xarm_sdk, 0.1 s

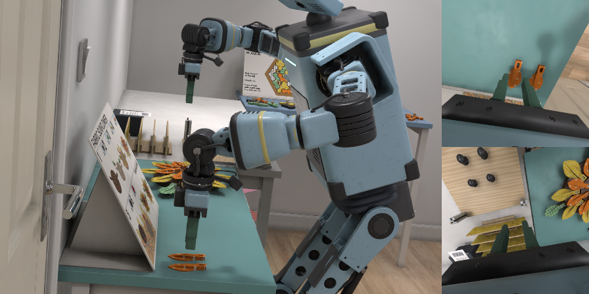R 404 -355 202, 0 0 -100, 1 100 0, 28. L 411 525 42, 1 -1 -100, 1 100 -1, 29. Base. Camera 513 1969 587, -10 -97 -22, -99 7 11
right.set_servo_cartesian([403.8, -354.9, 202.4, -180.0, -0.1, 179.7])
right.set_gripper_position(220)
left.set_servo_cartesian([411.5, 524.5, 41.7, -179.7, 0.7, 179.4])
left.set_gripper_position(220)
base.move(0.0, 0.0, 0.0)

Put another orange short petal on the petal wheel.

right.set_servo_cartesian([403.8, -354.9, 202.3, -180.0, -0.1, 179.7])
left.set_servo_cartesian([412.0, 523.4, 23.7, -179.6, 0.6, 178.0])
base.move(0.0, 0.1, 0.0)
